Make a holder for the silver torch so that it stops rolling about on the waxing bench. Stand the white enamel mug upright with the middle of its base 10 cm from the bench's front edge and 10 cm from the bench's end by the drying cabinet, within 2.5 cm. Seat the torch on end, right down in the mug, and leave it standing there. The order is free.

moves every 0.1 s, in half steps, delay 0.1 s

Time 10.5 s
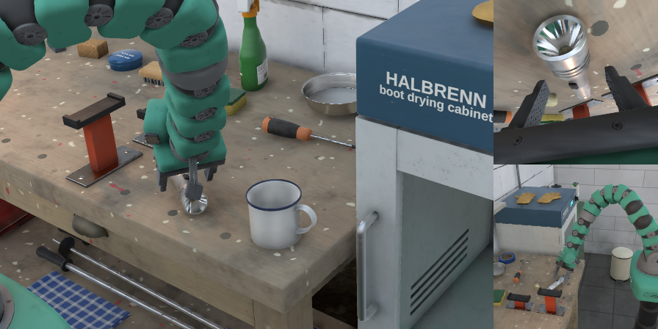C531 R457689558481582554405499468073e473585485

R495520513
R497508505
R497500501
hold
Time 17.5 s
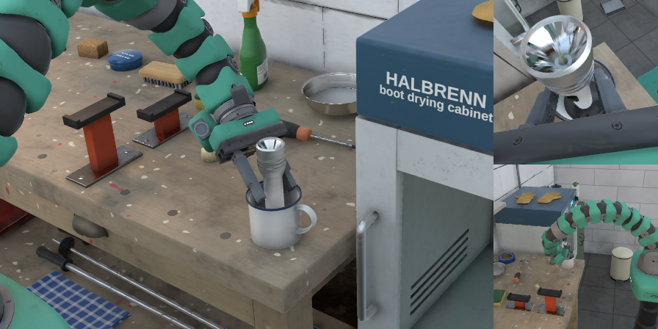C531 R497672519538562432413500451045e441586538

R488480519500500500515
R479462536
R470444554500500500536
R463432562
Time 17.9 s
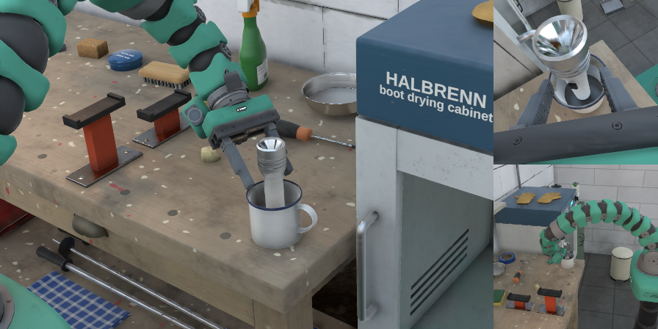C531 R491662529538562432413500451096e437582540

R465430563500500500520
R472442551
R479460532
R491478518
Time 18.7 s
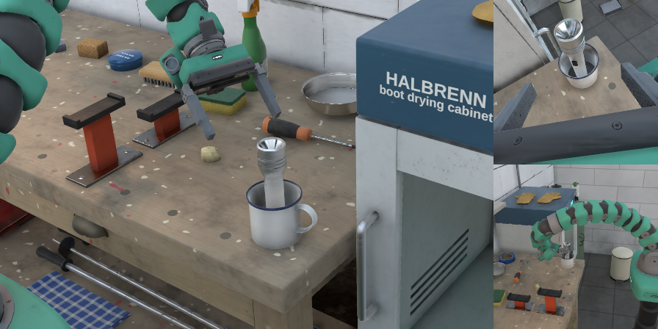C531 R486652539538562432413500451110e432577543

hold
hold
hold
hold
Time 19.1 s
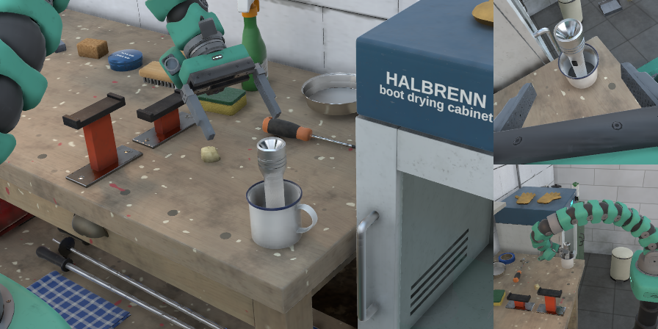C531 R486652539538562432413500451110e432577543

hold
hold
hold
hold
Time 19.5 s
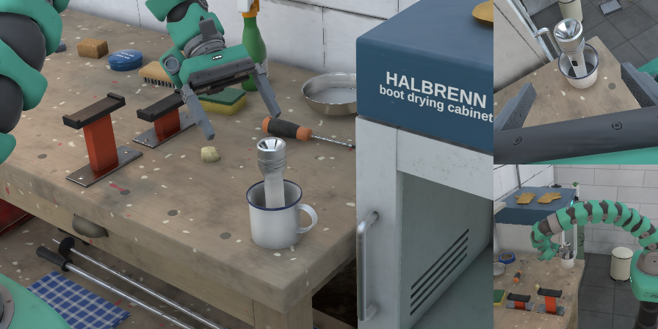C531 R486652539538562432413500451110e432577543

done
